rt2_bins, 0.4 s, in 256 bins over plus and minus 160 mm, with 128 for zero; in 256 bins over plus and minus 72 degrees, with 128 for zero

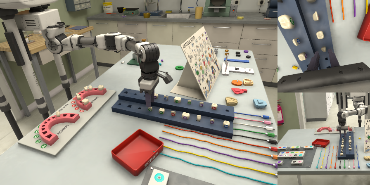R 803 -350 73, 0 1 -100, -27 -96 -1, 30. Base. Camera 854 -1025 531, -12 85 -52, 99 12 -5

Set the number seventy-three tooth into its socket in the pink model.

0 129 128 109 128 128 128 186 128 128 128
